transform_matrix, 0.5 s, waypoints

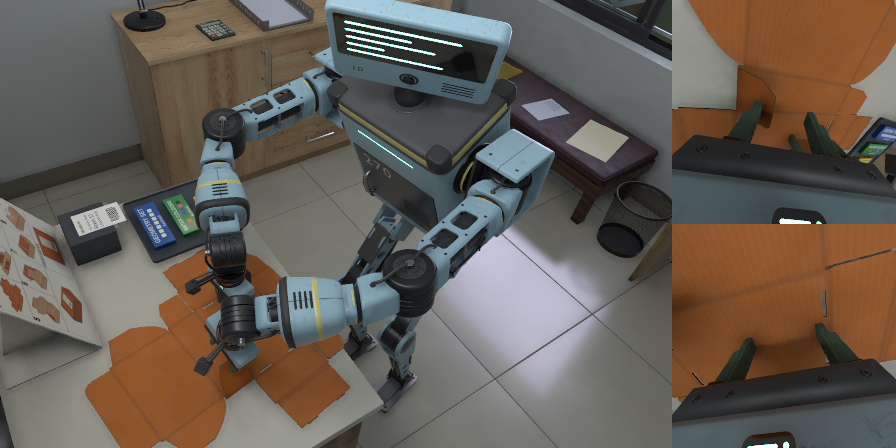R 556 -52 15, 0 0 -100, 0 -100 0, 84. L 653 59 66, 1 -33 -94, 1 -94 33, 60. Base. Camera 955 611 1081, -52 -48 -71, -73 68 8
right matrix: 1.000 0.003 0.002 0.556 0.003 -1.000 0.000 -0.052 0.002 0.000 -1.000 0.015; gripper: 0.084
left matrix: 1.000 0.009 0.006 0.653 0.010 -0.945 -0.327 0.059 0.002 0.327 -0.945 0.066; gripper: 0.060
base: 0.000 0.000 0.000

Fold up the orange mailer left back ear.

right matrix: 1.000 0.003 -0.004 0.556 0.003 -1.000 -0.001 -0.052 -0.004 0.001 -1.000 -0.002
left matrix: 1.000 0.006 0.005 0.654 0.007 -0.918 -0.397 0.043 0.002 0.397 -0.918 0.044
base: 0.000 0.000 0.001
